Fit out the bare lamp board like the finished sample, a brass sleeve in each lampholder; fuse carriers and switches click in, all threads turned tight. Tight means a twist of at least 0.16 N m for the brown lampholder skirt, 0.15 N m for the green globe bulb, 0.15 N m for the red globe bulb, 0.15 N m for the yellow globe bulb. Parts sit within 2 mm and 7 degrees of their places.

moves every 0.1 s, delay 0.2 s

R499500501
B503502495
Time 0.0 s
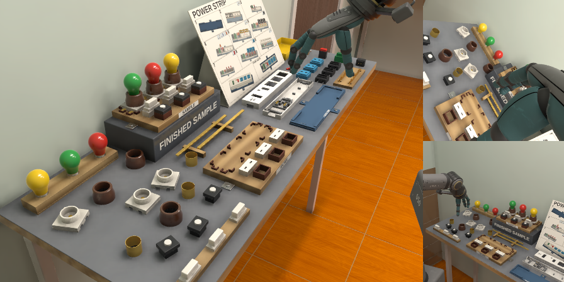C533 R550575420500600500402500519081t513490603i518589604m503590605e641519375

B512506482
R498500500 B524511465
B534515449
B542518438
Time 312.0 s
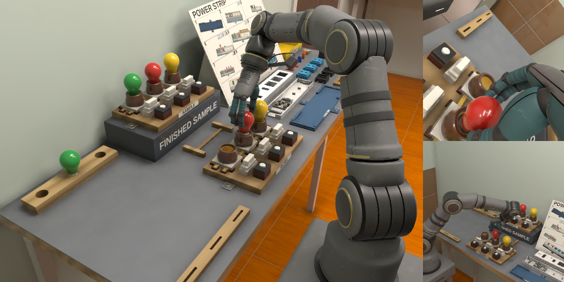C533 R520622459500600500442500419041t513509605i521562606m505564606e561561411

Rt501511499m500494498
Ri499496499m500495499
Rt501511499i499494499m500494499
R500500501500513500500t501512499
R500501502500531500500
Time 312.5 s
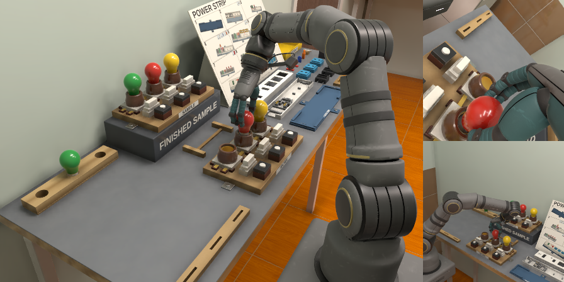C533 R520622459500600500442500419039t513511604i520562605m505563605e561561411

R500501502500548500500
R500502501500557500500t500513498i499493499m500493498
R500502501500560500500t501515498i499492499m499492498
R500502501500561500500t501516497i499491498m499491497
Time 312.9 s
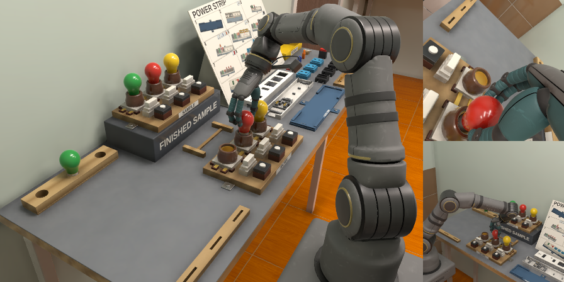C533 R520622459500600500423500436039t513511605i520562605m506562605e562558407

R500502502500561500500
R501502501500561500500
R501501501500560500500t501516498m500492498
R501501501500558500500
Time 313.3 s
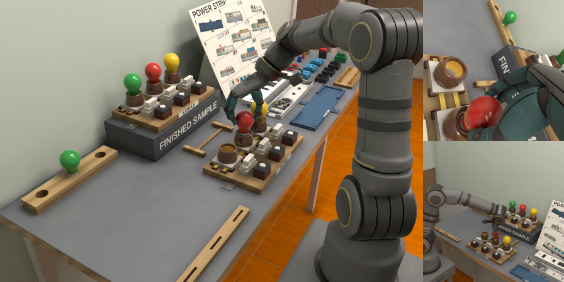C533 R520622459500600500400500497038t513511604i520562605m505562605e564551392

R501501501500555500500
R500501501501550501500
R500501500501547500500
R500501500501545500500
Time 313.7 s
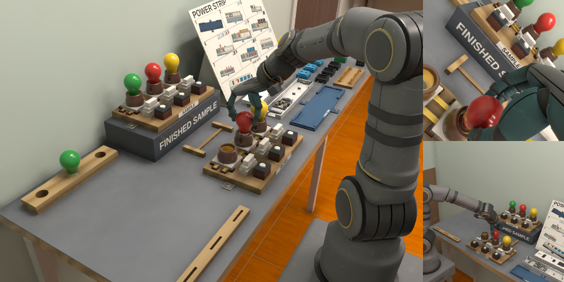C533 R520623460500600499419501558038t513512604i520562605m505562605e565549377

R500501500500544500500
R499501500500544500500e482502488
R499502501500546500500
R499502500500548499500
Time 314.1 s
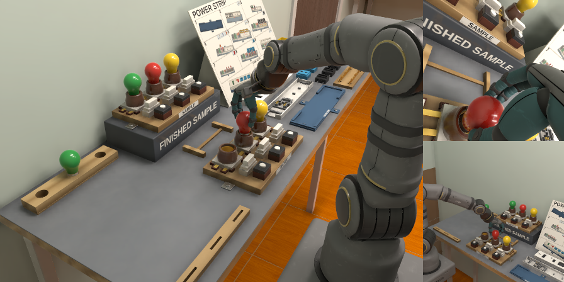C533 R520623460500600500457500590038t512512604i520562605m505562605e563549370

R500503500500549499500
R500503500500549499500
R500502500500549499500
R500500500501548499500
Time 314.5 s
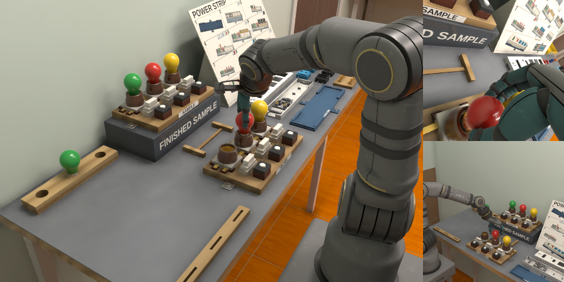C533 R520623460499600499507501600038t512512604i520562605m505563605e558549370

R500500501502549500500
R500500502502552499500
R500501502501556499500
R500501501500558498500e483528557
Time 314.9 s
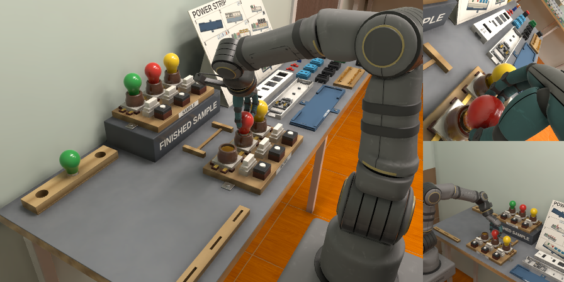C533 R520623459499600499556502583038t512512604i520562605m505563605e565551389

R500501500500555498500
R501502500499548498500t502514498i499492499
R500501500499537498500t501506499i500497499m500496499
R500501500499525499500t500499500i500501500m500501500e487510511
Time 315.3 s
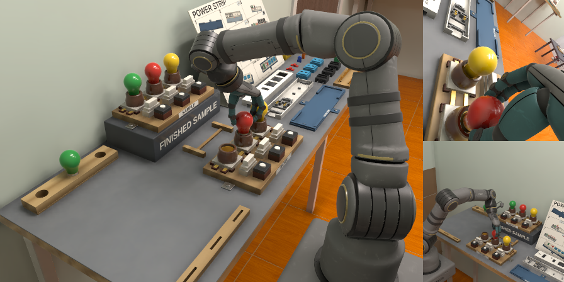C533 R520623460498600500594501535038t512512604i520562605m505563605e562558407

R500501500500514499500t500499500
R500500500t500499500i500502500m500502500e492499498
R499499500500497500500t500498500i500502500m500502500
R499499500500488500500t500496500i500504500m500503500
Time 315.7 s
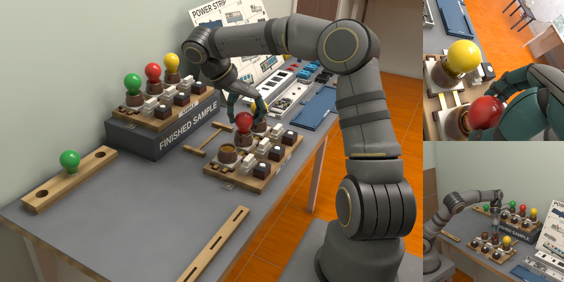C533 R520623460499600500600501503041t512510604i521563605m505564605e557562413

R499499500500471500500t501495500i499508500m500508500
R500499500500454500500t501498500i499506500
R500498500500441500500m500504500
R500498500500435500500
